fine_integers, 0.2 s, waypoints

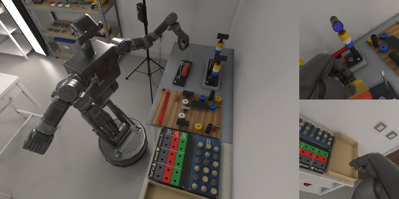R 380 -305 450, 0 0 -100, 100 0 0, 96, tips 15 -12 123, 21 106 124, 4 106 125, -13 107 122, -28 104 102. L 342 538 298, 4 -18 -98, -98 -21 0, 0, tips 15 -42 124, 24 -56 125, 6 -56 125, -10 -42 56, -22 -41 51. Base. Camera 770 -511 1126, -36 50 -79, 84 54 -5
38029,-30548,45010,22198,22157,16,9600,1495,-1203,12306,2111,10564,12424,395,10632,12532,-1254,10668,12163,-2814,10436,10223,34160,53822,29770,23504,-18975,2177,0,1488,-4200,12415,2388,-5579,12488,628,-5556,12488,-1007,-4236,5596,-2183,-4147,5087,0,0,0

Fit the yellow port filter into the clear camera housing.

38012,-30609,44991,22233,22216,-4,9600,1492,-1200,12307,2112,10562,12425,393,10631,12533,-1256,10666,12164,-2815,10434,10224,32550,57540,20146,23527,-18983,2057,37,1693,-6132,11577,2192,-4728,12157,544,-4674,12052,-1019,-4258,5570,-2144,-4148,5083,-2,4,3
